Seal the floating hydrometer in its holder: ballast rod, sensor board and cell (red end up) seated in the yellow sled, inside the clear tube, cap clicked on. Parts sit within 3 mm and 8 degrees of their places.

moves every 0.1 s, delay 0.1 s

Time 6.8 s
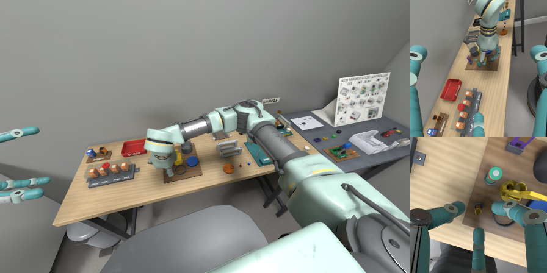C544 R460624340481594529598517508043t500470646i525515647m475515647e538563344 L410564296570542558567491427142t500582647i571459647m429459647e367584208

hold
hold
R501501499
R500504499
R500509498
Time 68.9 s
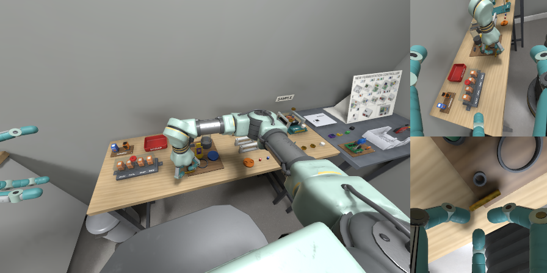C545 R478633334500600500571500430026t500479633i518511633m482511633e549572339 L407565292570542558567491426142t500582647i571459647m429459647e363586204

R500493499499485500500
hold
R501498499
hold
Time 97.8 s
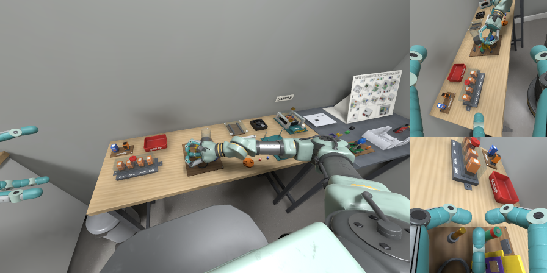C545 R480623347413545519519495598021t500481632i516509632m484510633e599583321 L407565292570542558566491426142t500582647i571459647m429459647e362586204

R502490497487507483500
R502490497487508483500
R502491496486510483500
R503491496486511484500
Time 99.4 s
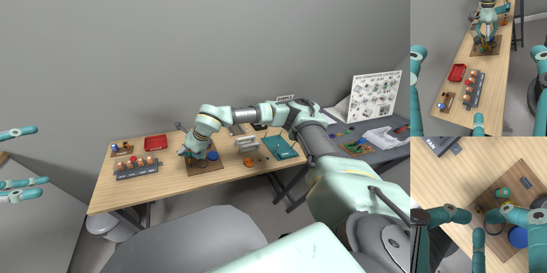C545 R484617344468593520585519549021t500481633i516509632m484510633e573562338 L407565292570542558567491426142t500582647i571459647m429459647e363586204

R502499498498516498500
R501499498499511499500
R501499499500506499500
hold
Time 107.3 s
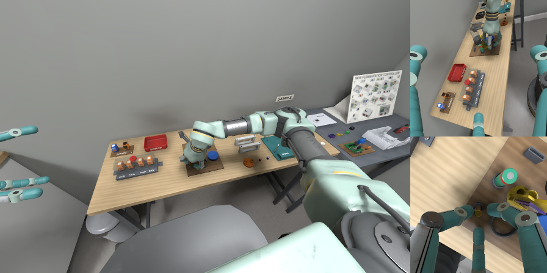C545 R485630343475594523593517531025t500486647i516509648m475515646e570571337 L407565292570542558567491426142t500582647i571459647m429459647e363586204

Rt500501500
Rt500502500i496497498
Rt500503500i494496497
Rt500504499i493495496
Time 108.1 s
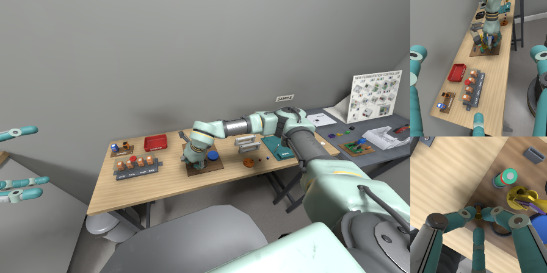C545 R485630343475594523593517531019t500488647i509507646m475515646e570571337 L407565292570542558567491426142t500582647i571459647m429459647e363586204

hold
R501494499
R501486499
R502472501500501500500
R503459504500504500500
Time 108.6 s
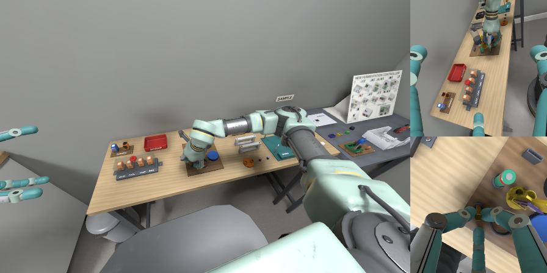C545 R485627343475594523593517531019t500488647i509507646m475515646e570568337 L407565292570542558566491426142t500582647i571459647m429459647e363586204

R504450510499509499500
R506445518498516498500
R508445528496523498500
R510448534495529498500
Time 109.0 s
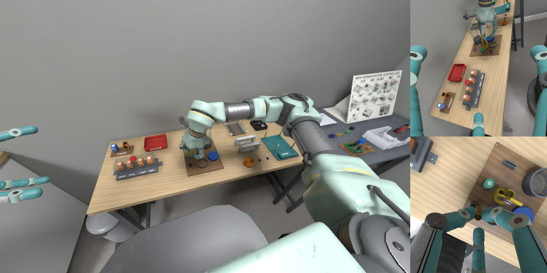C545 R486610349480595525597516516019t500488647i508507646m475515646e568556339 L407565292570542558567491426142t500582647i571459647m429459647e363586204

R510457535495529498500
R509470530496526498500
R507492522497519499500
R505513513499512499500
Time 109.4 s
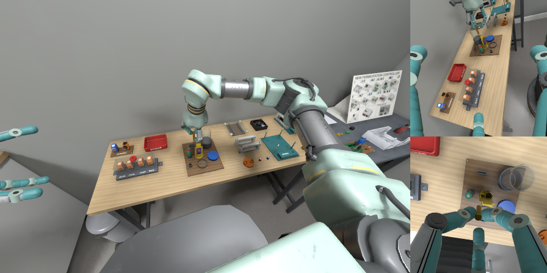C545 R490599360490597524598514485019t500488647i508507646m475515646e566548339 L407565292570542558567491426142t500582647i571459647m429459647e363586204

R504533506
R502544502
R502547500
R501543499
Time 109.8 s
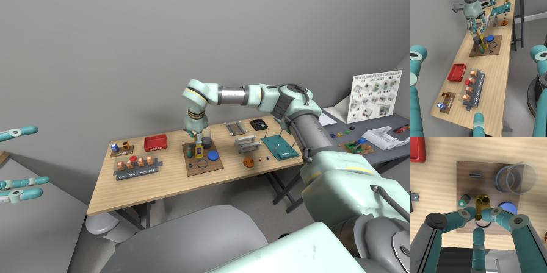C545 R490612362492597524597513480019t500488647i508507646m475515646e565556339 L407565292570542558567491426142t500582647i571459647m429459647e363586204

R501533499
R501523499
hold
R502504499
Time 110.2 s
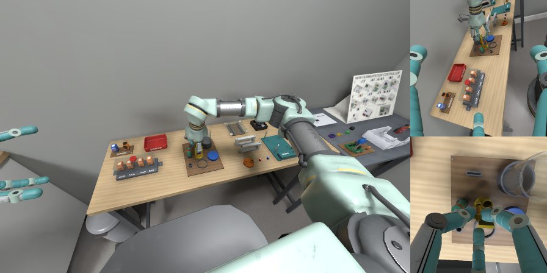C545 R490622361492597524597513480019t500488647i508507646m475515646e565562339 L407565292570542558567491426142t500582647i571459647m429459647e363586204

hold
hold
hold
R501500500498501502500
R502501501497501503500
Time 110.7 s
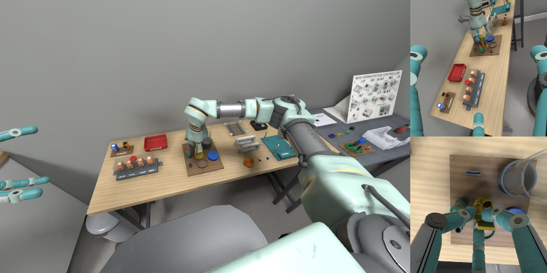C545 R490622361492597525597514480019t500488647i508507646m475515646e565562339 L407565292570542558567491426142t500582647i571459647m429459647e363586204

R502502501
R502503500
R501505498
R501507498500500501500
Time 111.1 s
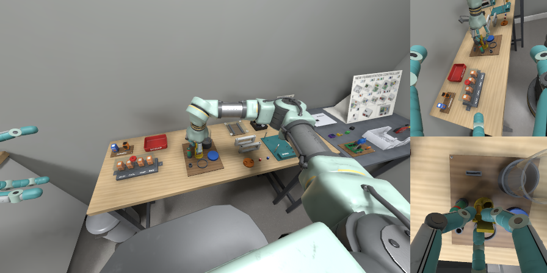C545 R490623362489597522596515478019t500488647i508507646m475515646e566564339 L407565292570542558567491426142t500582647i571459647m429459647e363586204

R501510498
R501513499
R501512499
R501509499
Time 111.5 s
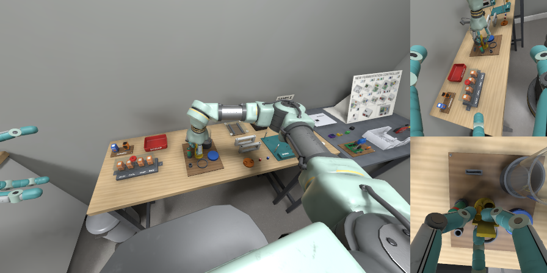C545 R490627362489597522596516478019t500488647i508507646m475515646e567567338 L407565292570542558567491426142t500582647i571459647m429459647e363586204

hold
hold
hold
Rt500491500i509505500
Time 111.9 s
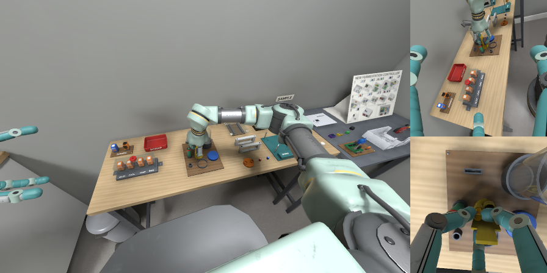C545 R490629361489597522596516478019t500488647i508507646m475515646e567568338 L407565292570542558567491426142t500582647i571459647m429459647e363586204

Rt500487499i509505499
Rt500489497
Rt500495500i509505500
Rt500502501i505502501
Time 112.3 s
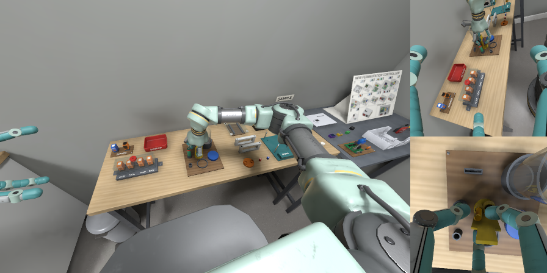C545 R490629362489597522596516478033t500476645i516511645m475515646e567568338 L407565292570542558567491426142t500582647i571459647m429459647e363586204

Rt500505502i502500502
hold
hold
hold
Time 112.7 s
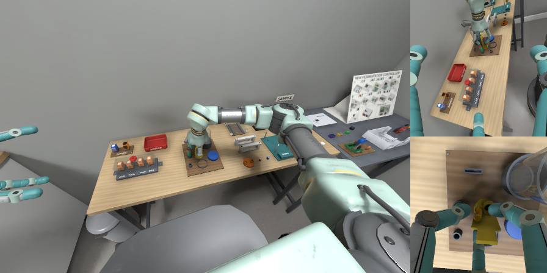C545 R490629362489597522596516478032t500480647i520512647m475515646e567568338 L407565292570542558566491426142t500582647i571459647m429459647e363586204

Ri500499500
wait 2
R502498499
R502497499
R502494499
R501491499
R501487499
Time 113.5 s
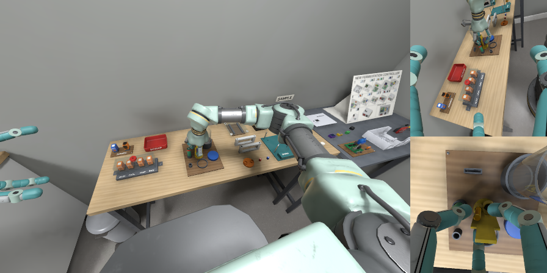C545 R490628361489597522596516478032t500481647i520511647m475515646e567567338 L407565292570542558567491426142t500582647i571459647m429459647e363586204

R501484499
R501480499
R501477499
R501475499
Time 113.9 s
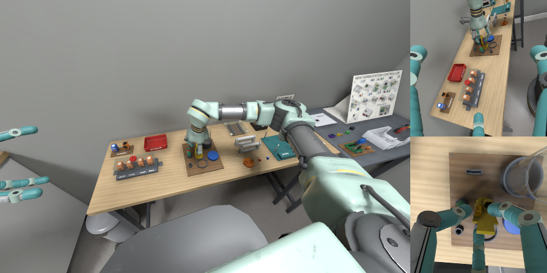C545 R490623361489597522596516478032t500481647i520511647m475515646e567563339 L407565292570542558567491426142t500582647i571459647m429459647e363586204

R501474499
R500475499500498500500
R498478498501494500500
R494490496503486501500
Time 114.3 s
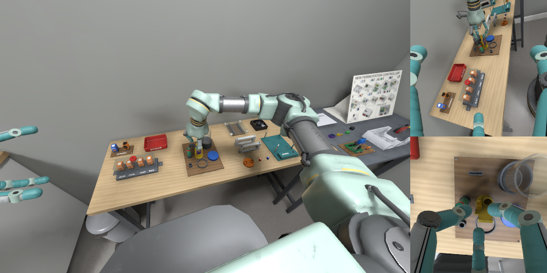C545 R490615361488597522597516480032t500481647i520511647m475515646e567558339 L407565292570542558566491426142t500582647i571459647m429459647e363586204

R490503493505478501500
R487516491507473501500e500516499
R486523490507471501500
R488523492506477501500
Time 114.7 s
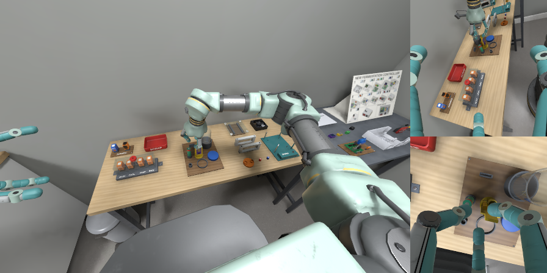C545 R487615360483596524599517500032t500481647i520511647m475515646e567559339 L407565292570542558566491426142t500582647i571459647m429459647e363586204

R492519494504484501500
R496513497
R499508498501496500500
R501504499
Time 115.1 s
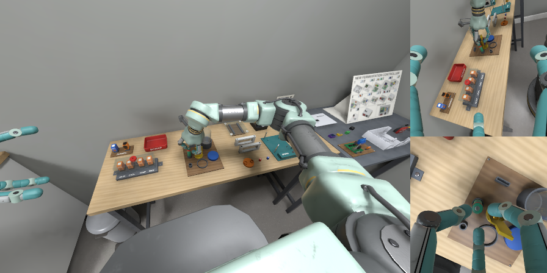C545 R483623358477594525596517523032t500481647i520511647m475515646e567565338 L407565292570542558567491426142t500582647i571459647m429459647e363586204

hold
hold
hold
Rt500493500i503502500m502499500
Rt500490500i505503500m500500501
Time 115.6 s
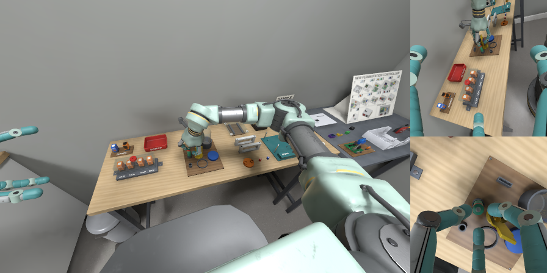C545 R483624358477594525596517524032t500481647i520511647m475515646e567565338 L407565292570542558566491426142t500582647i571459647m429459647e363586204

Ri505503500
Rm499500500
R501501499501500500500
R501503499
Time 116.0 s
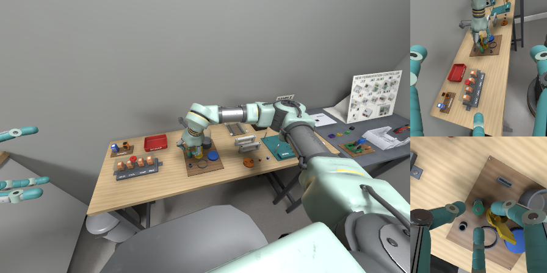C545 R483624358477594525596517524042t500471647i525514647m475515647e567565338 L407565292570542558566491426142t500582647i571459647m429459647e363586204

R501508498501500501500
R501511499
R502511499
R501508500
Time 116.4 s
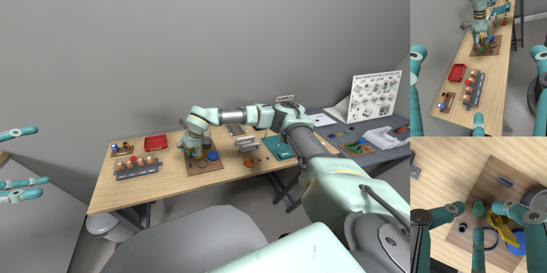C545 R483627358477594526595517524043t500471647i525515647m474515647e567568338 L407565292570542558567491426142t500582647i571459647m429459647e363586204

R501504499
R501502499
hold
hold
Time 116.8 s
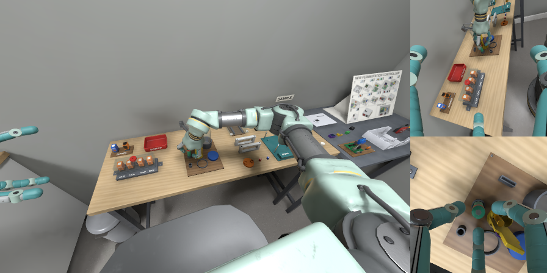C545 R483629358476594526595517524043t500471647i525515647m474515647e567569338 L407565292570542558567491426142t500582647i571459647m429459647e363586204

hold
Rt500511500i491495500
Rt500512500i489494500
Ri491495500
hold
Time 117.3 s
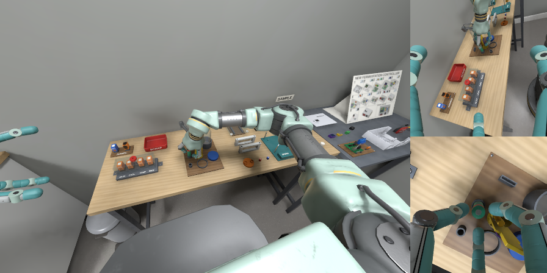C545 R483629358476594526595517524033t500479647i520511647m474515647e567569338 L407565292570542558567491426142t500582647i571459647m429459647e363586204

hold
Rt500502499i497498499
Rt500503498
Rt500504498i496497498
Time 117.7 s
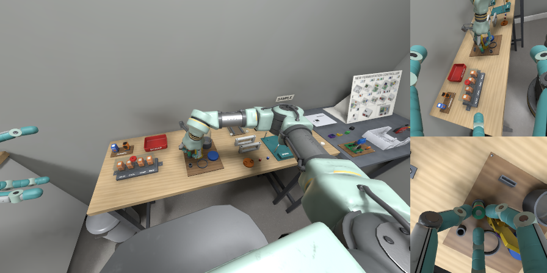C545 R483629358476594526595517524028t500482647i515509647m474515647e567569338 L407565292570542558567491426142t500582647i571459647m429459647e363586204

Rt500504498i496496498
Ri496495498
Ri497494498
hold
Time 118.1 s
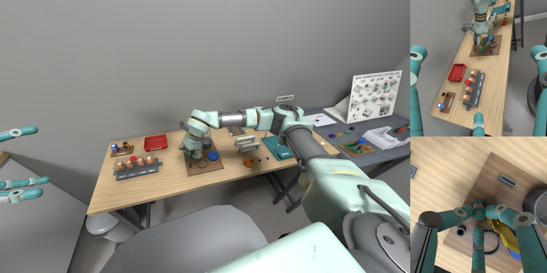C545 R483629358476594526595517524026t500483646i515509647m474515647e567569338 L407565292570542558567491426142t500582647i571459647m429459647e363586204

hold
R501493499
R501485499
R501471499
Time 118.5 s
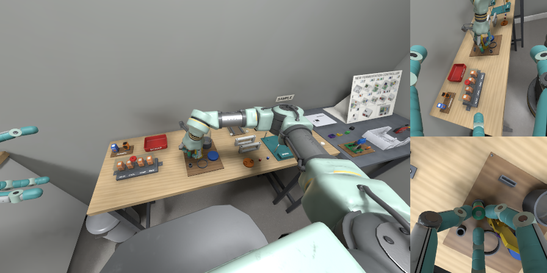C545 R483629358476594526595517524027t500483646i515509647m474515647e567569338 L407565292570542558567491426142t500582647i571459647m429459647e363586204

R501459499
R501450500500501500500
R503449500500503500500
R506454501499510499500
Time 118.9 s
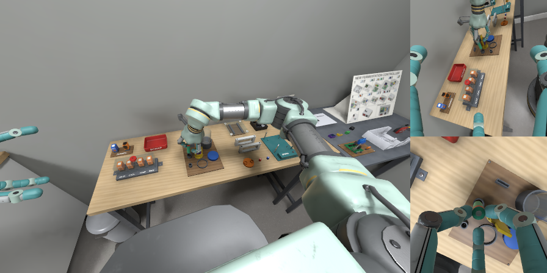C545 R483615358477594526596517524027t500483646i515509647m474515647e567558339 L407565292570542558566491426142t500582647i571459647m429459647e363586204

R511460503498519499500
R516465506497532499500
R521467508496542499500
R522473508496545499500
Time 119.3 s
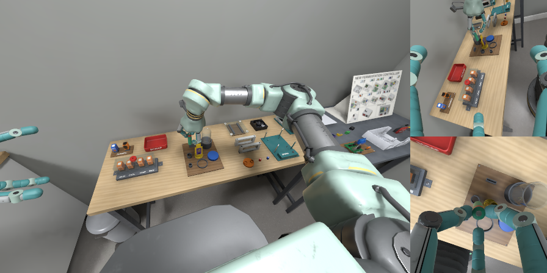C545 R487602359484595528599517499027t500483646i515509647m474515647e566549339 L407565292570542558566491426142t500582647i571459647m429459647e363586204

R521481507496541499500
R516498506497531499500
R511515504499521499500
R507533502
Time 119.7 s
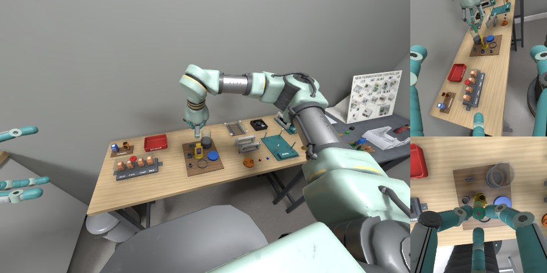C545 R493597362498596528588515456027t500483646i515509647m474515647e564546339 L407565292570542558567491426142t500582647i571459647m429459647e363586204

R504545500500504500500e499534501 Le499499501
R502548499
R502546499
R501534499
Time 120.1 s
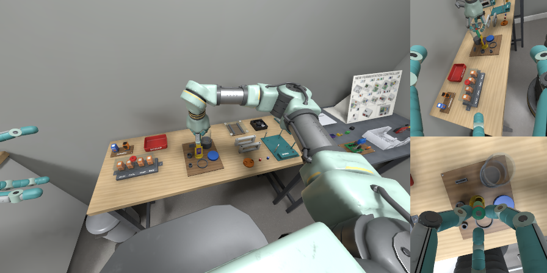C545 R494610362500596528586514450027t500483646i515509647m474515647e564554340 L407565292570542558566491426142t500582647i571459647m429459647e363586204

R501523499
R501512499
hold
hold
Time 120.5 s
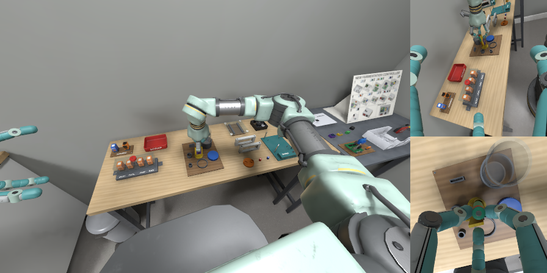C545 R494620362500596528586514450027t500483646i515509647m474515647e564561339 L407564292570542558567491426142t500582647i571459647m429459647e363585204

hold
hold
R502500499500501500500
R503501499499501500500
R503503499
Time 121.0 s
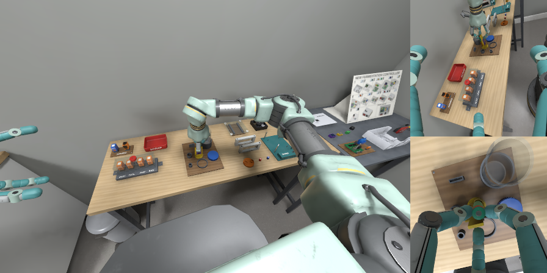C545 R494620362500596528585514450027t500483646i515509647m474515647e564561339 L407565292570542558566491426142t500582647i571459647m429459647e363585204

R502503499
R501504499
R501506499
R501509499
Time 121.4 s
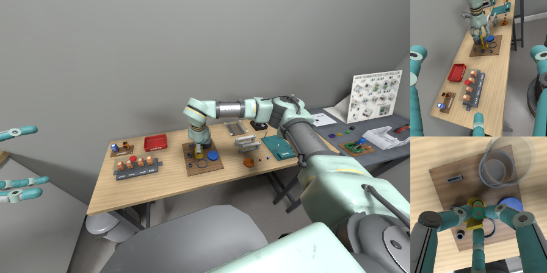C545 R494622362500596527585514449027t500483646i515509647m474515647e565563339 L407565292570542558566491426142t500582647i571459647m429459647e363585204

R501511499
R501510499
R501508499
hold
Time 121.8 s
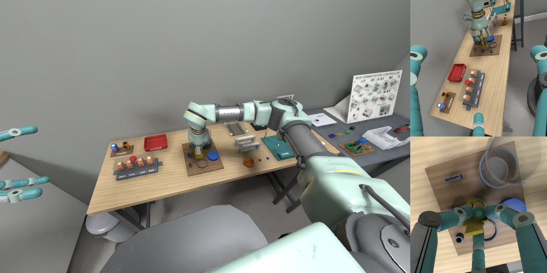C545 R494626362500596527585514450027t500483646i515509647m474515647e564565339 L407565292570542558567491426142t500582647i571459647m429459647e363585204

hold
hold
hold
Rt500487500i510506500
Rt500485499i509505499
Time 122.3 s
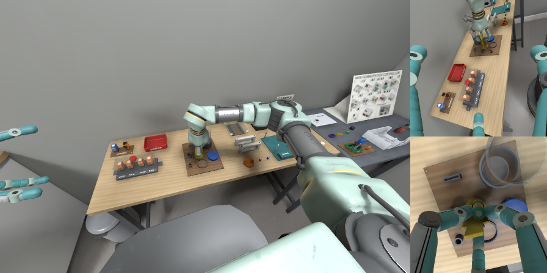C545 R494626362500596527585514450027t500482646i515509647m474515647e564565339 L407565292570542558567491426142t500582647i571459647m429459647e363585204

Rt500485498i508505498
Rt500497500i504503500
Rt500504501i501501501
Ri499500501
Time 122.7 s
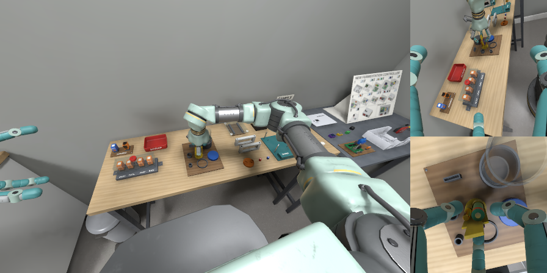C545 R494626362500596527585514450043t500468645i524514646m474515647e564565339 L407565292570542558566491426142t500582647i571459647m429459647e363585204

Rt500504501
hold
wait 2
R501496499
R501494498500499500500
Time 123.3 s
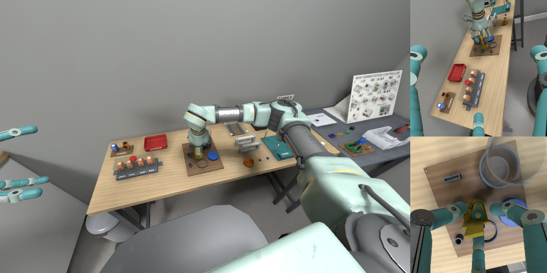C545 R494626362500596527585514450039t500473647i523513646m474515647e564565339 L407565292570542558567491426142t500582647i571459647m429459647e363585204

R501490498500498500500
R502488499500497499500
R502484499499494498500
R501481499499490497500
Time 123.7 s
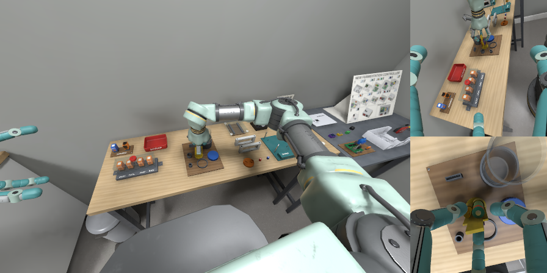C545 R494623362500596527586513452039t500473647i523513646m474515647e564563339 L407565292570542558566491426142t500582647i571459647m429459647e363585204

R501479499498485496500
R501479499497478495500
R501482500496468493500
R501487500495457491500
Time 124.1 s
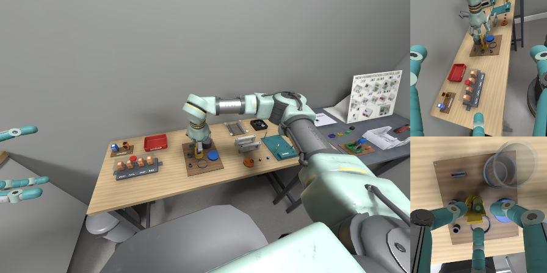C545 R494617361500597524595508469039t500473647i523513646m474515647e564556339 L407565292570542558566491426142t500582647i571459647m429459647e363585204

R500492500494449489500
R500495499494444489500
R500496499493441490500e495486500
R500497499493440491500e496489500
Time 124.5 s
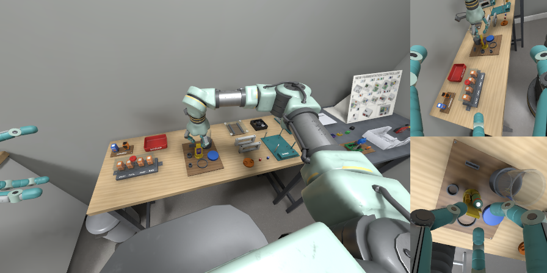C545 R494615362500598518596495526039t500473647i523513646m474515647e563550340 L407565292570542558567491426142t500582647i571459647m429459647e363585204

R500497499493439492500
R500497499494439493500
R500497499494439495500
R500498499494440496500
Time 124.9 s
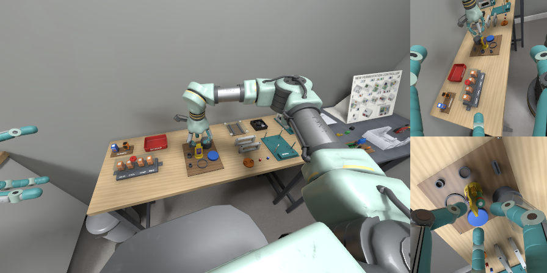C545 R494614361500599510562492578039t500473647i523513646m474515647e562547340 L407565292570542558567491426142t500582647i571459647m429459647e363586204

R500497499494444497500
R500497500495450498500
R501498499496462499500
R501498499497474500500
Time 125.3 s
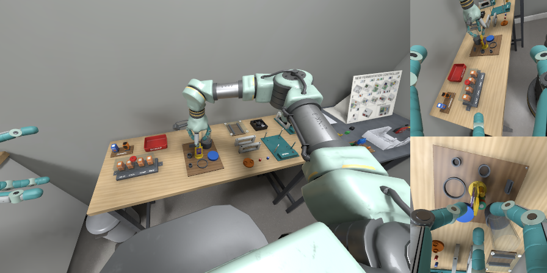C545 R493614361500600502495498600039t500473647i523513646m474515647e560543339 L407565292570542558566491426142t500582647i571459647m429459647e363586204

R501498499498485500500
hold
hold
hold
